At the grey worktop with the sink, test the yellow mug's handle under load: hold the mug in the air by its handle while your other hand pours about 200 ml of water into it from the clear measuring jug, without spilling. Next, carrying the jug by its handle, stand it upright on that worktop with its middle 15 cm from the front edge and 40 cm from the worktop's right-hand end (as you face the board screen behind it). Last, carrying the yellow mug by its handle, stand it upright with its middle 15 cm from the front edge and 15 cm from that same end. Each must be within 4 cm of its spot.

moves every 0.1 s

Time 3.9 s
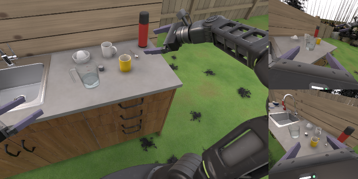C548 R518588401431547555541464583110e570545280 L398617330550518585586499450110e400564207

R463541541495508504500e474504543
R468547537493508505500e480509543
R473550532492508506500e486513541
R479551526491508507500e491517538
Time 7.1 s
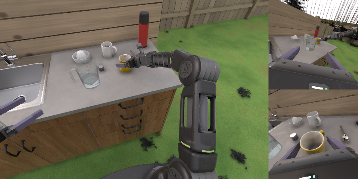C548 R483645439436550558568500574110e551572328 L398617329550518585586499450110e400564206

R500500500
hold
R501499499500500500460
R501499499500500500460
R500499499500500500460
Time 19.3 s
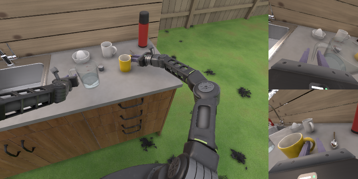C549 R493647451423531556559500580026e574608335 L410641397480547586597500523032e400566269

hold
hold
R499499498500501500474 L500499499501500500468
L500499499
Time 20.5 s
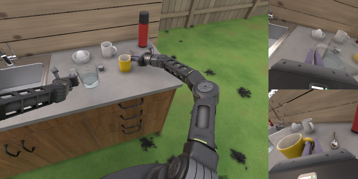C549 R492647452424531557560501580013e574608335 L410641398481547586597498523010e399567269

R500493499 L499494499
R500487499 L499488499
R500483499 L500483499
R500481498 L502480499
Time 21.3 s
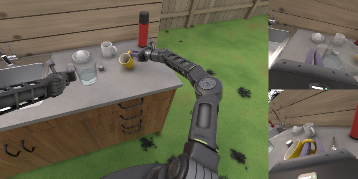C549 R493637452424531557560500580023e574602334 L410632398480547586597500522010e404561266

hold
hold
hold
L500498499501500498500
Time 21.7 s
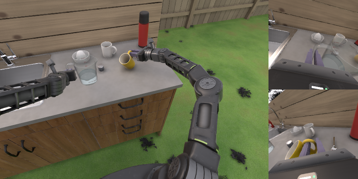C549 R492637452424531557560500580024e574602334 L410632398480547586597500522010e404561266

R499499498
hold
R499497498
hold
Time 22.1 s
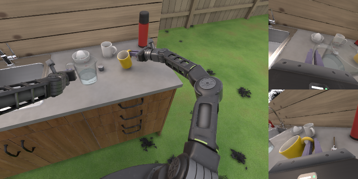C549 R492637452424531557560500580012e574602334 L410632398480547586597500522010e404561266

hold
R499498495500501501500 L501496498500500499500
R499498490499503502500 L502495498500501500500
R499498483498507503500 L504492497500501502500
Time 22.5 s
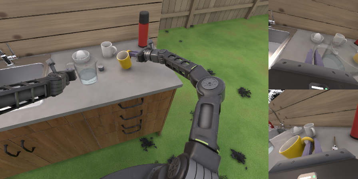C549 R492637450425531559562501578012e576601333 L410631398480547586598501522010e404561265

R497498476498509504500 L505491497500501503500
R496498470497511505500 L507488497500501504500
R496498466497513506500 L507488497500502505500
R496498465497513507500 L507487496500502505500
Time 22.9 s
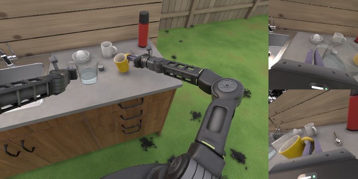C549 R490637438435528571575508566012e586597326 L413627397478546586598510520010e407558265

R496499465497513507500e514499489 L507487496499502505500
R496499465497514506500e509497492 L508487497499502506500
R495498465497514506500 L507487497500501506500
R496499465496513506500 L507487497500502505500
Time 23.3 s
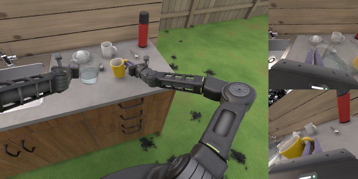C549 R489637425447526581585517550011e592597322 L415623397475545586596520517010e410556264

R496499466497513506500 L507487497500502505500
R497499470497512506500 L507487497500502505500
R497500474498510505500 L507487497499502505500
R498499481499507503500 L506487497499501505500
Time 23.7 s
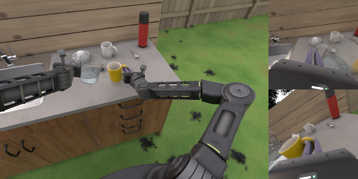C549 R488637411461526588591526532011e591598323 L418618396474544586594530513010e412554263

R498499488499505503500 L505490497500501504500
R499499494 L504493498500501502500
L502494498500501501500
hold
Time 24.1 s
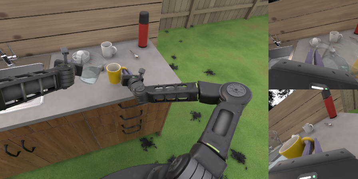C549 R488638406466526590592529526011e590598324 L420614395472543586592537511010e414553262

L501498498
hold
hold
hold
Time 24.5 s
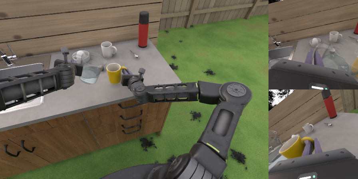C549 R488638406466526590592529526011e590598324 L421614395472543586592537511010e414553262

hold
R499498499
hold
R500498499
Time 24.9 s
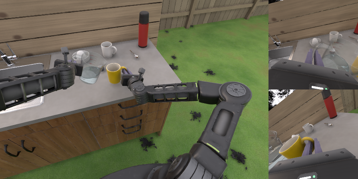C549 R487638407466526590592529526011e590598324 L421614395472543586592537511010e414553262

R500498499
hold
hold
L501493499500499504500
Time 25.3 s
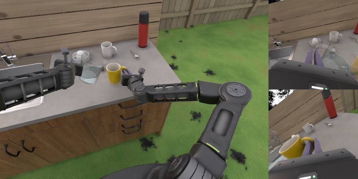C549 R487637407466526590592529526011e590598324 L421614395472543586592537511010e414553262

L503488500500499508500
L508484500499500511500
R499499499 L509481499499500514500
R499499499501500500500 L512479500499500515500
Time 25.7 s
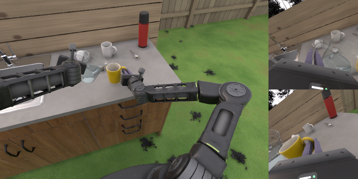C549 R487638407466526590592529526011e589599324 L423608396463539585583555511010e417552265

L513479501498500515500
L512481500499500514500
L511483500499500512500
L510484500499500511500
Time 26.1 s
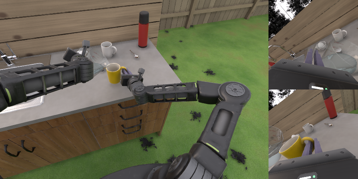C549 R487638407466525591592528526011e589599324 L428601396455532583568573509010e421552269

L509486499499500510500
L507489499500500508500
L506490499500500507500
L505490499499500506500
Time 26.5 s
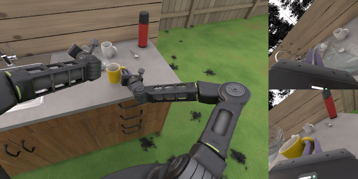C549 R487638407466525591592528526011e589599324 L432596397450526583556582508010e423553271

L506490499500500506500
L506490500500500506500
L507491500499501506500
L506491499500500505500
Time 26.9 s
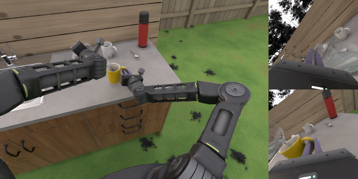C549 R487638407466525591592528526011e589599324 L434593397448523582548587506010e426553273

L505492498500500504500
L503494499500500503500
L501496499
L501497499500500501500
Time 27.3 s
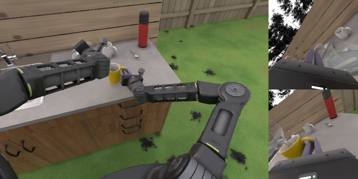C549 R487638407466525591592528526011e589599324 L436591397447520582543590506010e427553274

L501497498500500502500
L501497498
L502497499500501501500
L502497499500500501500
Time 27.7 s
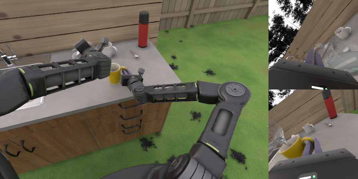C549 R487638407466525591592528526011e589599324 L437590397446519582541591506010e427553274

L501497498500500501500
L501497498500500501500
L501496498500500501500
L501497499500500501500
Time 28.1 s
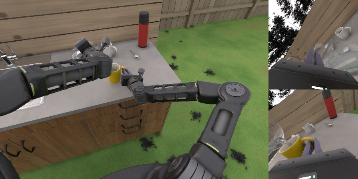C549 R487638407466525591592528526011e589599324 L438589398446518582539592505010e428553274

L501497499500500502500
L501497499
L501497498500500501500
L502497498500500501500
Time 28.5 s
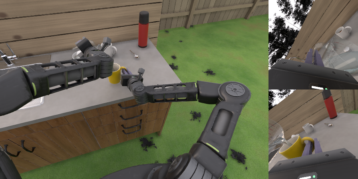C549 R487638407466525591592528526012e589599324 L438589398446517582536593505010e428553275

L502496499500500501500
L501496499501500502500
L501497498
L502497498500500501500
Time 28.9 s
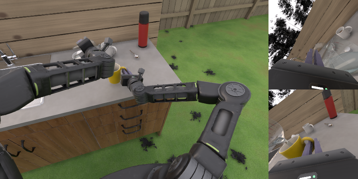C549 R487638407466525591592528526012e589599324 L439588398445515582534594505010e429553275

L502497499499500501500
L502497499500500502500
L501497499
L501497499500500501500
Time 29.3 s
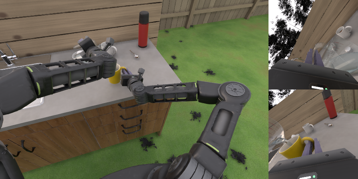C549 R487638407466525591592528526012e589599324 L440587398445515582532595504010e430554276

L501497498500500501500e506498499
L498500498500500499500
L494503497501500495500
L488508497502500491500
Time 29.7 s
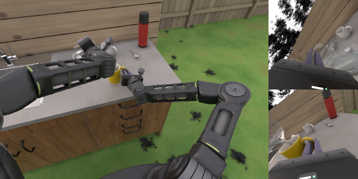C549 R487638407466525591592528527012e589599324 L439588398445516582534594505010e430553275

L485512496502500488500
L485515496501500486500
L485515496502500486500
L489512497502500489500
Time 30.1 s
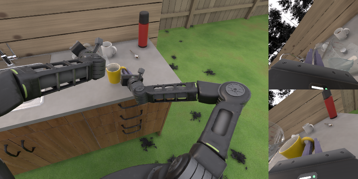C549 R487638407466525591592528527012e589599324 L434594397449524583550586507010e426552271

L493507498501500493500
L495505498500500494500
L495504497501500494500
L495504497501500494500
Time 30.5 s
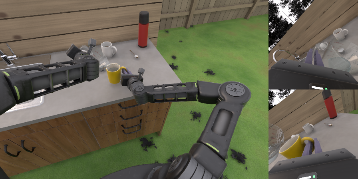C549 R487638407466525591592528526012e589599324 L430598397452528583560579508010e424552269

L495504498501500494500
L495504498501500494500
L495505498501500494500
L494507498501500492500
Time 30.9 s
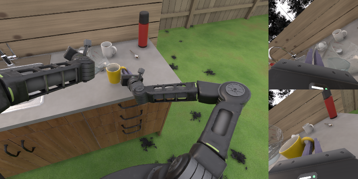C549 R487638407466525591592528527012e589599324 L428601396455532584568573509010e422551268

L492510497501500490500
L491512497502500488500
L489514497502500486500
R504498500 L489516497502500484500
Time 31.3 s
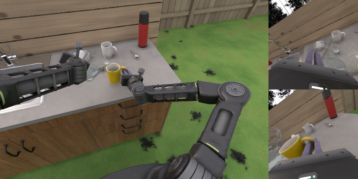C549 R487638407466525591592528527012e589599324 L425606396460536584579561511010e419551265

R509499503 L490516497502500484500
R517499506 L493513497502500488500
R524500510 L496509498501500491500
R530500513 L498511498501500490500
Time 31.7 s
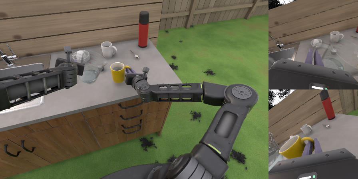C549 R494638410466525591592528527012e594598320 L421613396469542585590542512010e416552263

R534501514 L499513499502500488500
R535501515 L506515502502500488500
R534500515 L515514505501500490500
R535501515 L520514507501500491500
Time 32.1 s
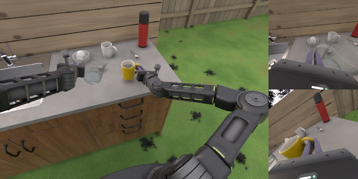C549 R509639417466526591592528527012e601598312 L424620397476545586596526513010e414554265

R535501515 L522514508502500491500
R535501515 L523514508501501491500
R534501515 L523514508501501491500
R534500515 L523513508501500491500
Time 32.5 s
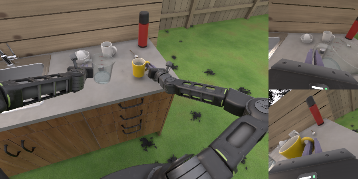C549 R525641425466525591592528527012e606600306 L434627401483546587598513513010e413558273

R534500515 L523514508501500491500
R531500513 L524514508502501491500
R525500510 L522512507502501492500
R517499507 L517510505501500493500
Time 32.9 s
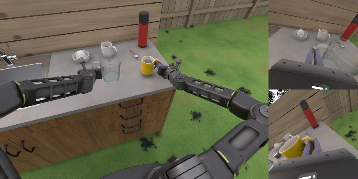C549 R539642431466525591592528527012e609602302 L444634406488546588599501513010e413564280

R511498504 L513507503501500494500
R505498501 L506503501
hold
hold
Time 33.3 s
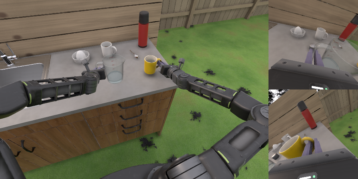C549 R542642433466525591592528527012e609602302 L448636407490546588599496513010e413566283

hold
hold
L500500499
L500503498
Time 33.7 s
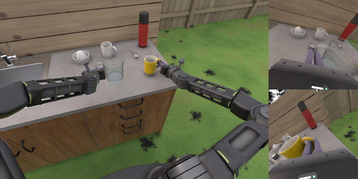C549 R542642433466525591592528527012e609602302 L448636407490546588599496513010e413567283

L500506498500501499500
L500508498
L499508498
L499506498500500498500
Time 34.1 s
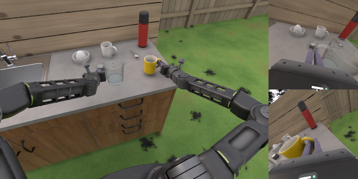C549 R542642433466525591592528527012e609602302 L448640407491546588599496512010e413568284

L500503498
L500501498
hold
L499499499
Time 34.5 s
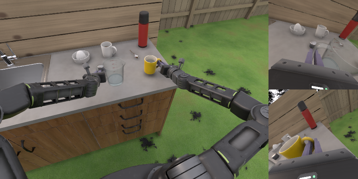C549 R542642433466525591592528527012e609602302 L448642407491546588599495512010e412569285

hold
hold
L499499499500500500524
hold
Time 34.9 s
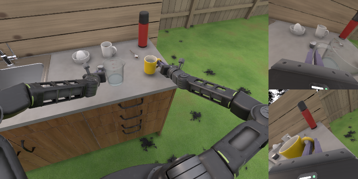C549 R542642433466525591592528527012e609602302 L448642407491547588599495512010e412569285

hold
hold
hold
hold
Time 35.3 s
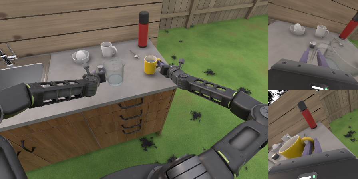C549 R542642433466525591592528526012e609602302 L448642407492547588599495512034e412569285

hold
L498499497500499503500
L497498495499499505500
L499496492
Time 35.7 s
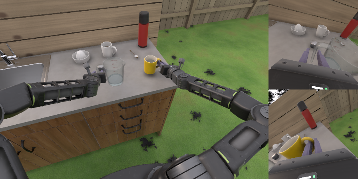C549 R542642433466525591592528526012e609602302 L447642406489547588599499513034e413568285

L500494489500500501500
R499500498 L501492485
R499503498500499502500 L502490482
R499507499 L502489480
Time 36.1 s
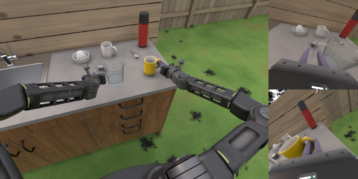C549 R542644433466525590592528527012e609604302 L448639400489547588599500513034e413564280

R499510499 L502488478
R498509498500499502500 L502485478
R498507498 L501480479
R499503499 L502474481
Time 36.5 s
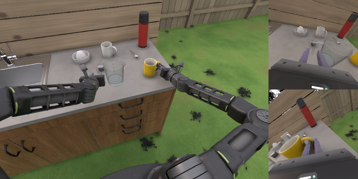C549 R542648433464525590591529528012e610610302 L449633392489547588599500513034e414557272

R499500499 L501471484
R500499498 L501471487
R500499498 L501473490
L501480493
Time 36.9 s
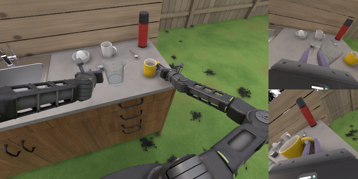C548 R542649433464524590591530528012e610611303 L450619386489547588599500513034e417551261

L500487496
R499499499500500500500
L499498499
hold
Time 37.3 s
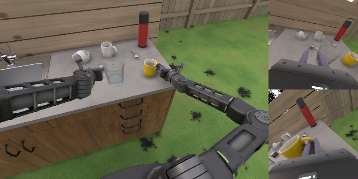C548 R541649433464524590591530528012e610611303 L450616385489547588599500513034e418550259

hold
hold
hold
L498499499
